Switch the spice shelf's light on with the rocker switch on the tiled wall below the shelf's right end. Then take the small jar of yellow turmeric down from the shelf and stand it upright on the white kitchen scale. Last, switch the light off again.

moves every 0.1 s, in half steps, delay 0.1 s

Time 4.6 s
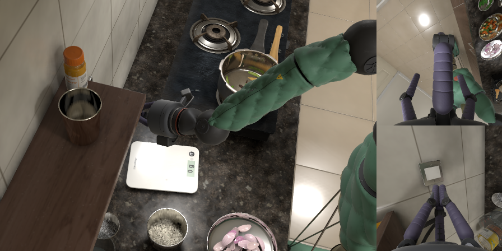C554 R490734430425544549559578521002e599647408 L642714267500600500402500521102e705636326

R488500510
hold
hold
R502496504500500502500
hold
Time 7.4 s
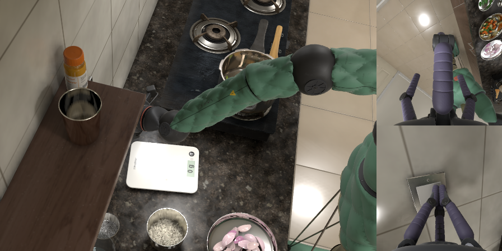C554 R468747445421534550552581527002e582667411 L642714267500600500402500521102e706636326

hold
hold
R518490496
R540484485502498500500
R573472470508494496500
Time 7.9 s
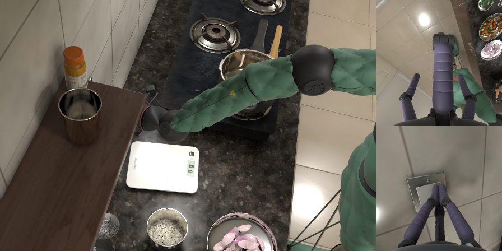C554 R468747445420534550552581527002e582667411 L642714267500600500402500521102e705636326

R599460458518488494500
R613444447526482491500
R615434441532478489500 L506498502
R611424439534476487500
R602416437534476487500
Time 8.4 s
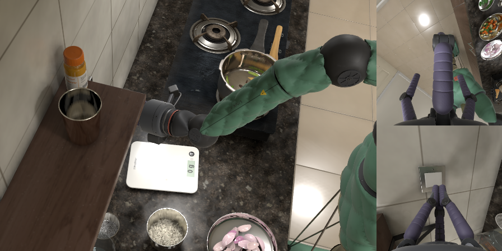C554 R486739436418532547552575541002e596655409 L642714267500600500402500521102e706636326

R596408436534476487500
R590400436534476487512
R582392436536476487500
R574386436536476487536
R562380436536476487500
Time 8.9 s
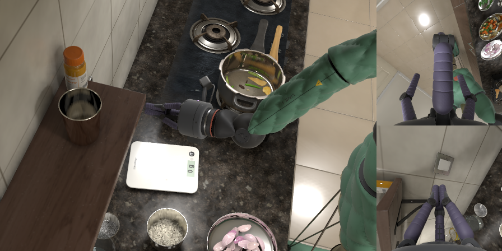C554 R506719422413529539549556567011e622637410 L642714267500600500402500521102e705636326

R550374437534476487540
R531368439534476487526
R511364444534474487537
R481366452536474487500
R451374461536474487520
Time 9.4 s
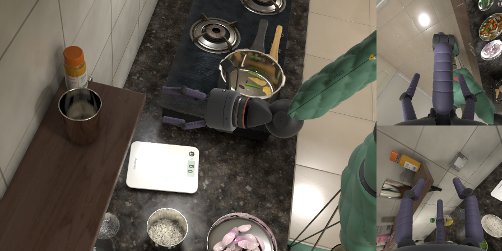C554 R513697410410529532541536584070e635628414 L642714267500600500402500521102e705636326

R417392476534476487500
R394412489534476487500
R382436503530478489500
R384456513528480491500
R402474516518486496500
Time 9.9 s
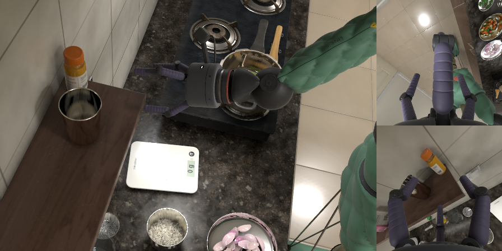C554 R497677405408531524529511595090e630622414 L642714267500600500402500521102e705636326

R426486518
R456492513
hold
hold
hold
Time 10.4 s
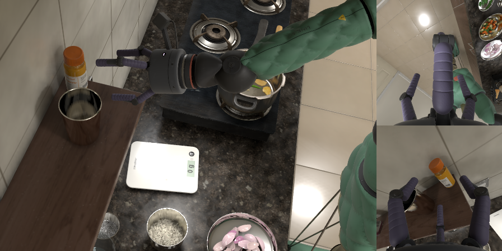C554 R482674407407531521523503597090e619623411 L642714267500600500402500521102e705636326

hold
hold
hold
hold
hold
hold
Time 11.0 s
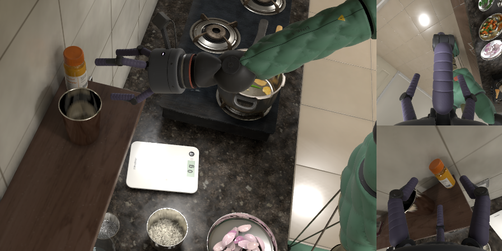C554 R482674407407531521523503597090e619623411 L642714267500600500402500521102e705636326

R488502506
R472508509
R452516513
R442518513
R440518515
R444514515
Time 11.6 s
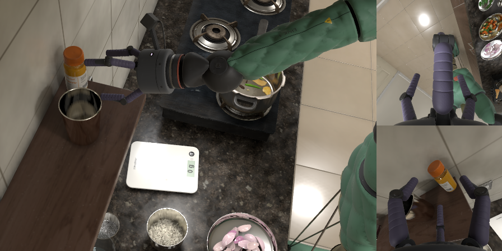C554 R475677409407531521523503597090e612625410 L642714267500600500402500521102e705636326

R452512515
R460510515
R466510515
R470506515
R480504510
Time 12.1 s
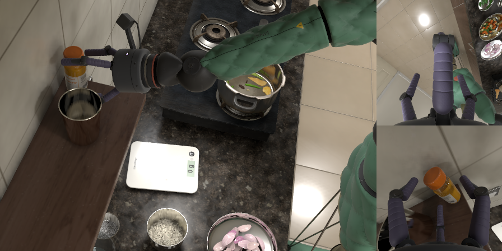C554 R465680411407531521523503597090e603629409 L642714267500600500402500521102e705636326

hold
hold
R504496504500500500460
R506496504500500500460
R504496504500500500460
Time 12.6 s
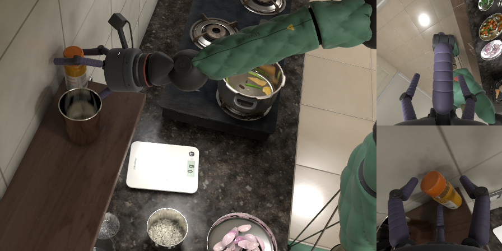C554 R462681412407531521523503597090e600630409 L642714267500600500402500521102e705636326

hold
hold
R504496502500500500460
R504496502500500500460
R504496502500500500490
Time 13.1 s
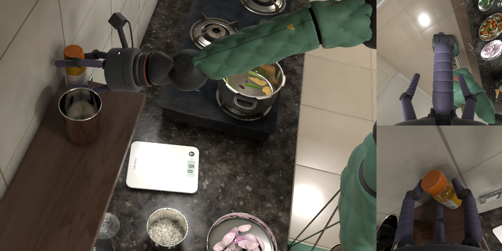C554 R462681412407531521523503597059e600630409 L642714267500600500402500521102e705636326

R504494502500500500490
R508484502500500500490
R512472502
R516462500
R516462500
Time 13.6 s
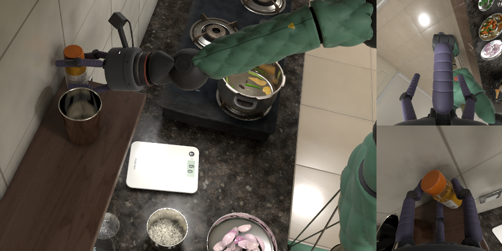C554 R462680412407531521523503597058e601630409 L642714267500600500402500521102e705636326

R514472500
hold
R504492502
hold
hold
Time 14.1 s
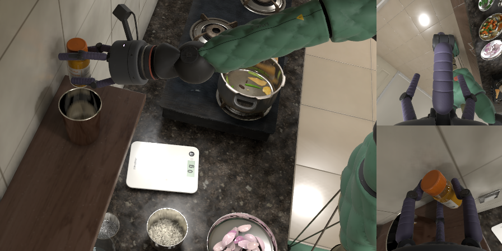C554 R464676412407531521523503597058e603627409 L642714267500600500402500521102e705636326

hold
hold
hold
R506494502
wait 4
R524488499
R550482495
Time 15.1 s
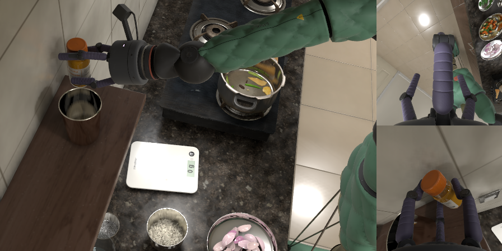C554 R464676412407531521523503597058e603627409 L642714267500600500402500521102e705636326

R584472488
R612466485
R634468487500504500500
R644478492500508500500
R646498502500512500500
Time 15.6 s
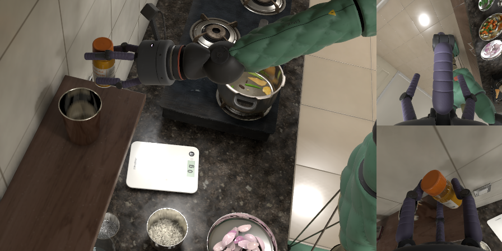C554 R479671409407531521523503597058e618622411 L642714267500600500402500521102e705636326

R642520515500514500500
R629552529500514498500
R613576541500514498500
R589602552500514498500
R567616556500514500500e514530486
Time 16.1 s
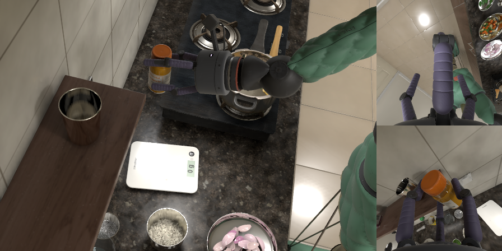C554 R506676412409531529531503595058e638620416 L642714267500600500402500521102e705636326

R546628561500516500500e483538478
R529634559500514500500
R517636560500514498500
R509636558500514498500
R505638556500514500500
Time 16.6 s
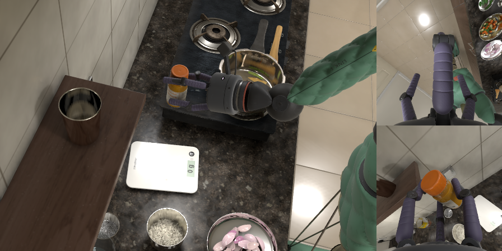C554 R515702423412531537540503592058e636628412 L642714267500600500402500521102e705636326

R501638552500516500500
R497640550500514500500
R495638546500514500500
R493640544500514500500
R493640540500514500500
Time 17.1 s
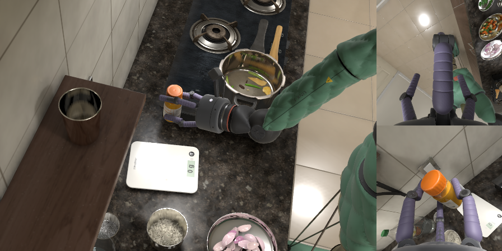C554 R514730433417531546549502587058e616640409 L642714267500600500402500521102e705636326

R493642538500514500500
R493642534500514500500
R493644532500514500500e412620502
R493644528500514500500e420626502 Le496504498
R493644524500514500500
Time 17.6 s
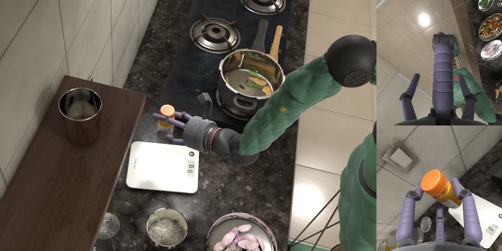C554 R512759441421531554557503582058e596660410 L642714267500600500402500521102e705636326

R494642520500512500500
R496638516
R498632512
R500608506
R502582504
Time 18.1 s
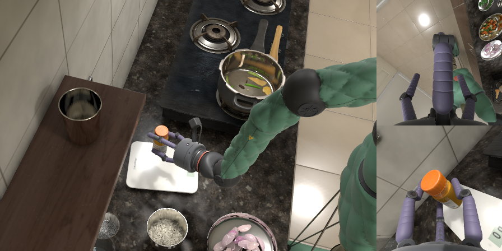C554 R510790445426531559563502578058e581690410 L642714267500600500402500521102e705636326

R504546502
hold
hold
hold
hold
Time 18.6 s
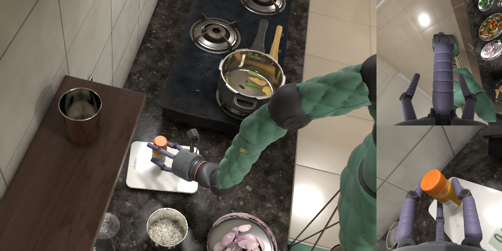C554 R510799445426531559563502578058e580695411 L642714267500600500402500521102e705636326

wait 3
R500498500
hold
hold
R500496502
hold
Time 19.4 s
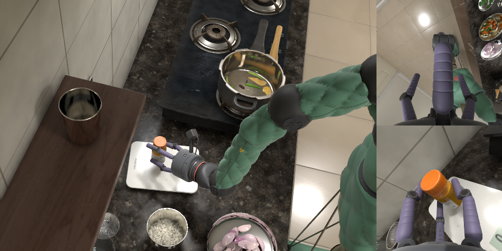C554 R510799445426531559563502578058e580696410 L642714267500600500402500521102e705636326

hold
hold
R504514500
R504530500
R504540500
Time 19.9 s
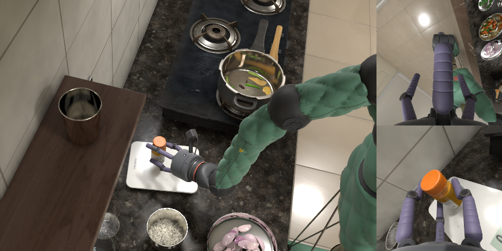C554 R510801445426531559563502578058e579697410 L642714267500600500402500521102e705636326

R502536502
R502528502
R502520502
R502512500
hold
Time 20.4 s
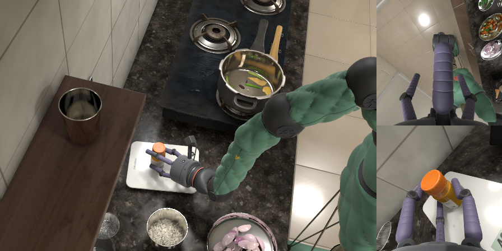C554 R509807445425531559563502578058e578703410 L642714267500600500402500521102e705636326

R504504500
hold
hold
R504504502498500500525
hold
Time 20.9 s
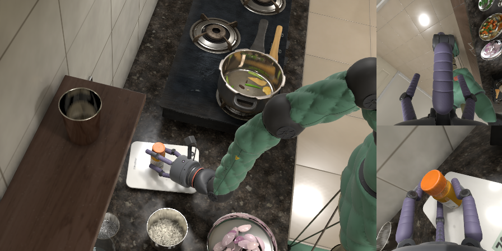C554 R509807445425530559563502578058e578704410 L642714267500600500402500521102e705636326

hold
hold
hold
R502496500500500500500
hold
